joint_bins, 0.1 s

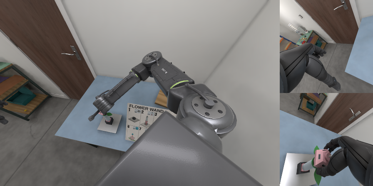R joints 80 36 -108 118 32 -74 98, 475 -80 209, 0 0 -100, 100 0 0, 51, tips 11 6 104, 21 72 105, 5 69 105, -8 34 49, -18 35 44. L joints 115 49 -110 105 73 -64 61, 575 198 425, 0 0 -100, -100 0 0, 81, tips 13 10 103, 18 -89 104, 3 -90 105, -11 -90 102, -24 -88 86. Torso joints 837. Base. Head -44 51. Camera 109 -52 741, 44 -44 -78, -70 -72 0

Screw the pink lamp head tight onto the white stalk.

130 128 127 128 129 128 129 169 128 128 128 128 129 128 128 129 128 128 128 128 128 128 128 128 128 128 128 128 128 128 255 128 128 128 128 128 128 128 128 128 128 128 128 128 128 128 128 128 128 128 128 128
